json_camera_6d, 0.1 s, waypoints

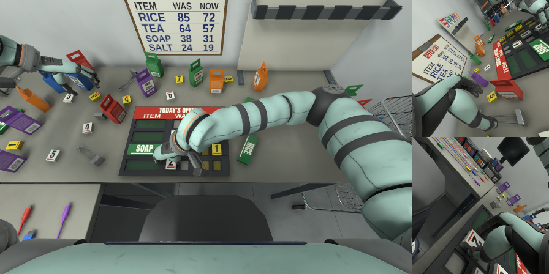R -109 76 476, 0 45 89, -100 0 0, 24, tips 14 19 104, 19 56 105, 4 56 105. L -384 -155 496, 2 45 89, -86 46 -21, 55, tips 12 -5 105, 18 -73 106, 4 -74 105. Base. Head 0 54. Camera 502, 0 -45 -89
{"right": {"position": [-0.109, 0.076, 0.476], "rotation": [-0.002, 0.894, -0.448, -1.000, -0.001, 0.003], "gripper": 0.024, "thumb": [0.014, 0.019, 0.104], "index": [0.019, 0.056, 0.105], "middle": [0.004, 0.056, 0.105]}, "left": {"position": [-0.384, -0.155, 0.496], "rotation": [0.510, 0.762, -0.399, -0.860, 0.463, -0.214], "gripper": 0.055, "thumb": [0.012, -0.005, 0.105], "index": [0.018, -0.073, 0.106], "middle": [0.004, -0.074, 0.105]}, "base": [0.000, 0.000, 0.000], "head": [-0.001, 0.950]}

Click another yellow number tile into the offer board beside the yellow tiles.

{"right": {"position": [-0.109, 0.077, 0.477], "rotation": [-0.010, 0.893, -0.450, -1.000, -0.008, 0.006], "gripper": 0.010, "thumb": [0.016, 0.041, 0.097], "index": [0.017, 0.041, 0.101], "middle": [0.004, 0.048, 0.102]}, "left": {"position": [-0.447, -0.188, 0.580], "rotation": [0.752, 0.588, -0.298, -0.659, 0.672, -0.337], "gripper": 0.056, "thumb": [0.013, -0.005, 0.105], "index": [0.018, -0.073, 0.106], "middle": [0.004, -0.074, 0.105]}, "base": [0.000, 0.000, 0.000], "head": [0.003, 0.949]}
